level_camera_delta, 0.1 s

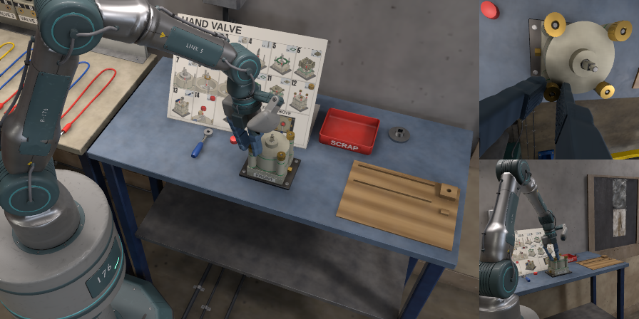R 33 945 882, 16 98 -11, 81 -20 -56, 19. Base. Camera 1055, -1 75 67, 100 1 0

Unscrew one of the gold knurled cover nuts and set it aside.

R504498503500444499482 B500500500
